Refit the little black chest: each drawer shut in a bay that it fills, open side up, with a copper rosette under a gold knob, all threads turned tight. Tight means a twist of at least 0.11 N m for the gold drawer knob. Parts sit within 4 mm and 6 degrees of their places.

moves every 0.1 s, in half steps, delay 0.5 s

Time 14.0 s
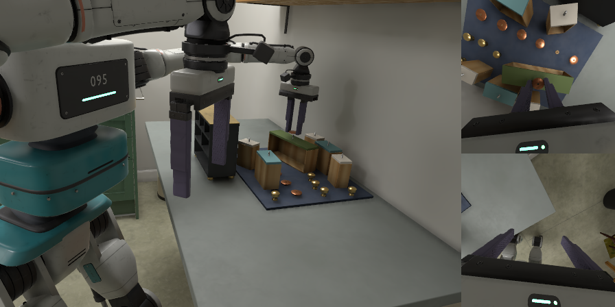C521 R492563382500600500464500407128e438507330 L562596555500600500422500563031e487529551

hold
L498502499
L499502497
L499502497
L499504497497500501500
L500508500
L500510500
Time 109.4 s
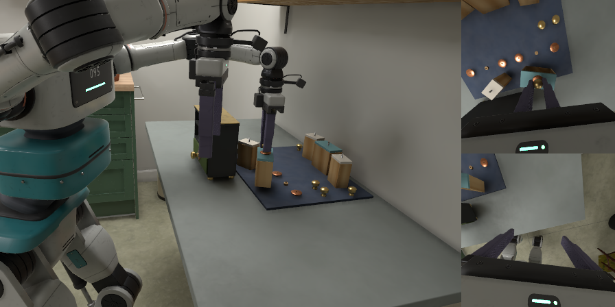C521 R493563422500600500492500400128e456507358 L530592499500600500515500401023e474524550

L471450447500514500500
L480464464500508500500
L488480477499504502500
L495488488499504502500
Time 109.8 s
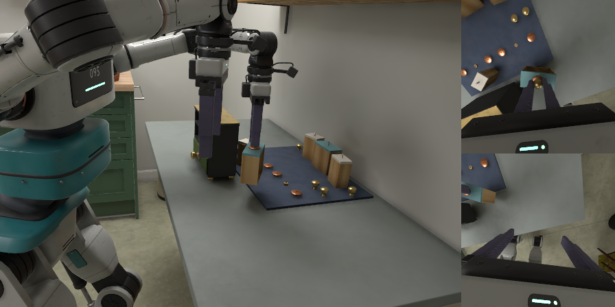C521 R493563422500600500492500400128e456507358 L519580481500600500499500400023e475517542

L497494495
L499498497
hold
hold
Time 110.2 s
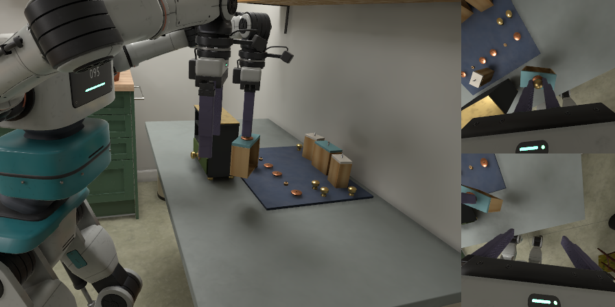C521 R493563422500600500492500400128e456507358 L514572472500600500492500400023e476513536

hold
B497500502
B489500506
B478500511
L496496501499500497500 B467499517
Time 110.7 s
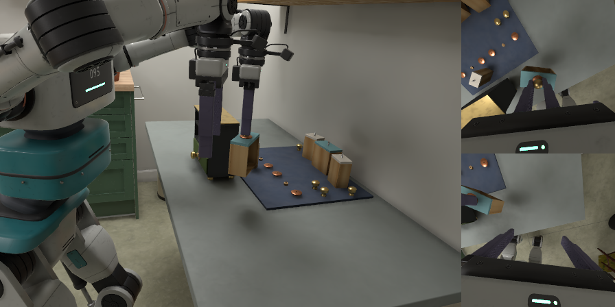C521 R493563422500600500492500400128e456507358 L514571471500600500491500400023e476513535

B458499523
L497498501 B450499528
B443499531
B439498533
R497498501 B437498534
